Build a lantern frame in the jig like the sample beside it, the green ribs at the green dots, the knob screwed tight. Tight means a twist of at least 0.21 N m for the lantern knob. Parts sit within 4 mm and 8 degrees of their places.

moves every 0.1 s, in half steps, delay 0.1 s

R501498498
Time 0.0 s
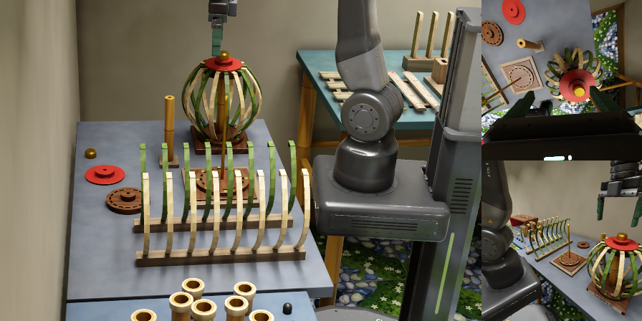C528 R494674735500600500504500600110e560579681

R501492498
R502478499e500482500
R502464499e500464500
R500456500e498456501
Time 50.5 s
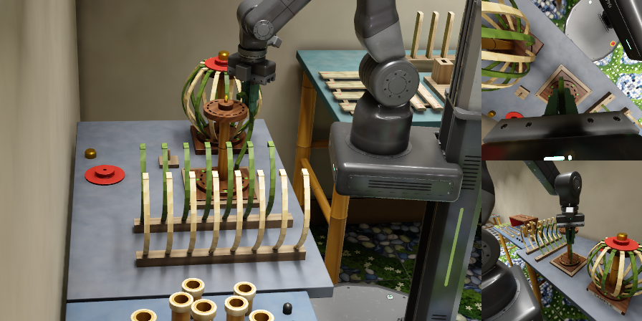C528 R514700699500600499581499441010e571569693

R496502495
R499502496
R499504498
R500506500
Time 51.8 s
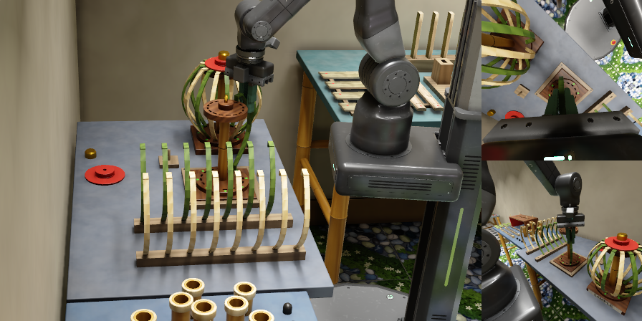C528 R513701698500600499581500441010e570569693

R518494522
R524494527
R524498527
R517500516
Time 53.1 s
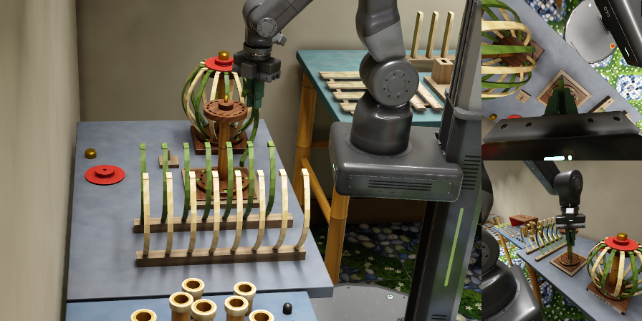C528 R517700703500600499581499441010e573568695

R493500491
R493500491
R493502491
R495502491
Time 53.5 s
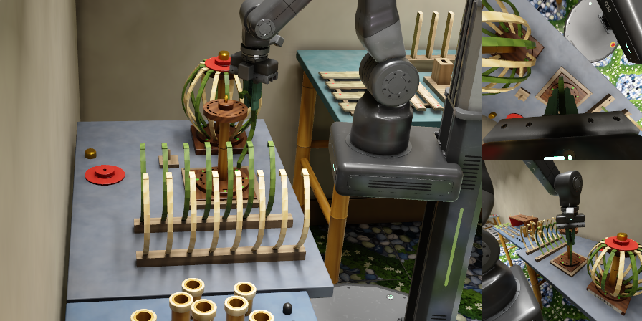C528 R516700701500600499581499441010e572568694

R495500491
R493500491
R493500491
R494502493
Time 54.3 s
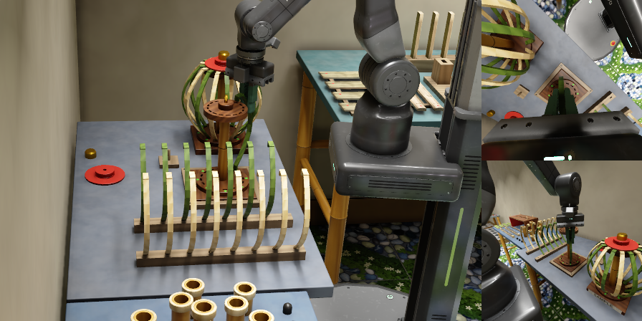C528 R514701698500600500581499441010e570569693

R500500500
hold
hold
hold
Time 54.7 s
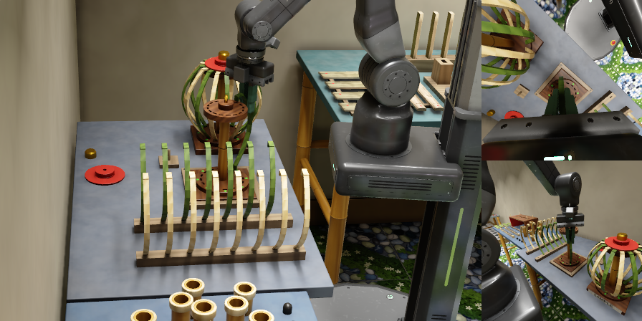C528 R513701698500600499581499441010e570569693

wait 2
R509494510
R518492522
R524494529500498500500
R523498529
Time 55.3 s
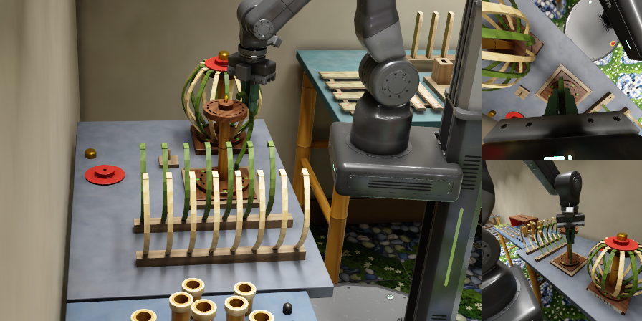C528 R515700700500600499581499441010e572568694

R514500519
hold
hold
hold
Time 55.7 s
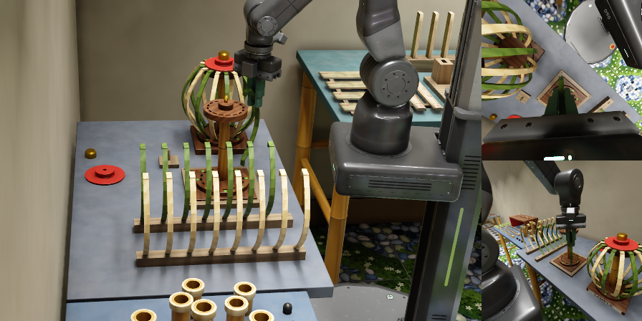C528 R518700704500600499581499442010e574568695

R502500499
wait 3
R499500498
R496500495
R493500491
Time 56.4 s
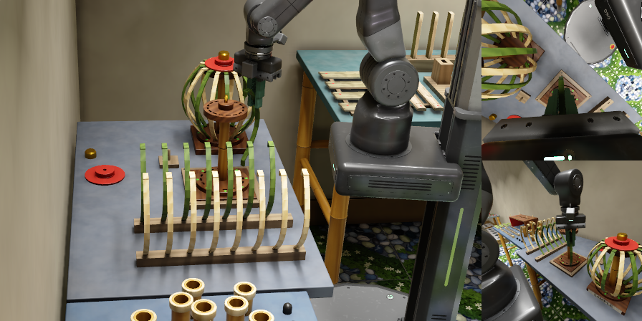C528 R518700704500600499581499442010e574568695

R493500491
R493500491
R493500491
R493500491
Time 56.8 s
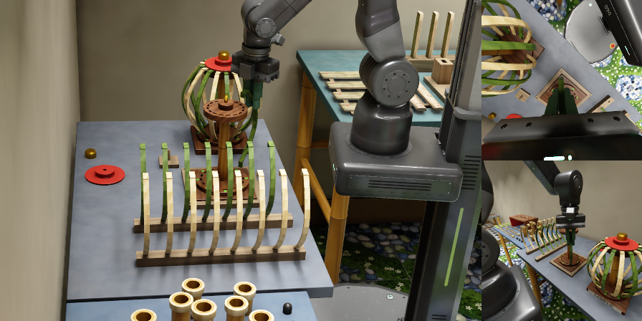C528 R517700702500600499581499442010e572568694

R493500491
R495500491
R495502491
R493502491
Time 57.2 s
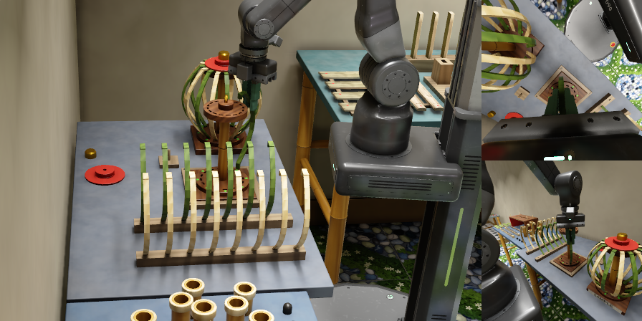C528 R515700700500600499581499442010e571568694

R493500489
R493500491
R496502495
R499504498
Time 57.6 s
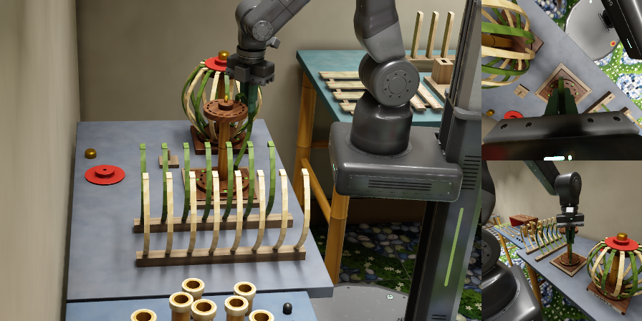C528 R514700698500600499581499442010e570569693

hold
R502504501
R501504502
R500504500
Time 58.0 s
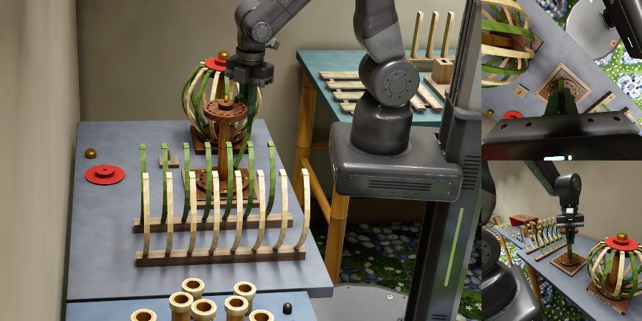C528 R513701698500600499581499442010e569569693

R502504499
R502504499
R502508499
R502510499
R500500500
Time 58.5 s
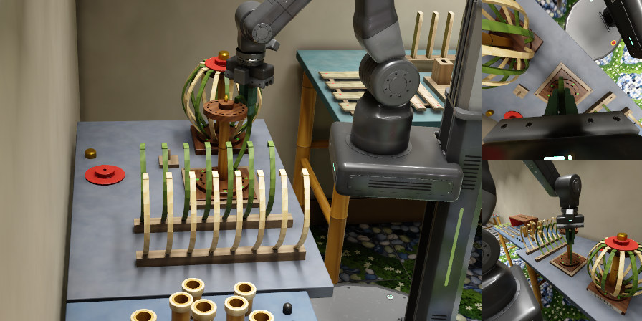C528 R513702698500600499581500442010e568569692

hold
hold
hold
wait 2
R505494505
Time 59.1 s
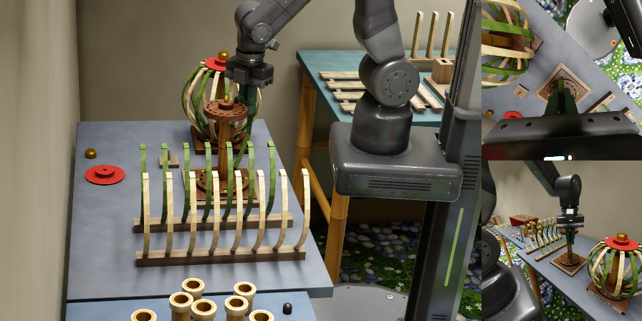C528 R513702698500600499581499442010e569569692

R509490512499500502500
R519492524497500503500
R526498534495500504500
R525502532495500504500
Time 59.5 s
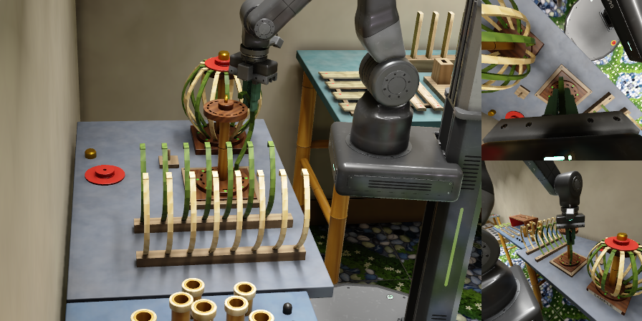C528 R516700701498600497581500442010e572568694

R520500526495498504500
R510500514
R504500505500500500500
hold
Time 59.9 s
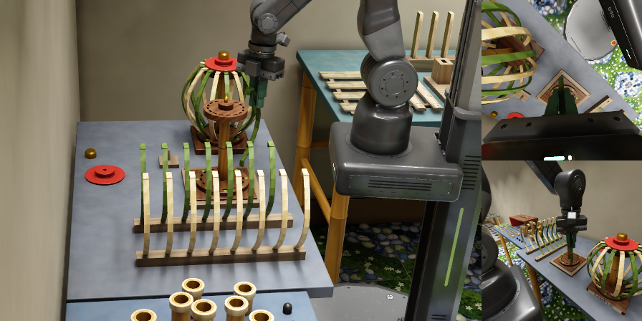C528 R519701706496600494582499442010e575568697

hold
hold
R496496493505500496500
R491494488512500492500
hold
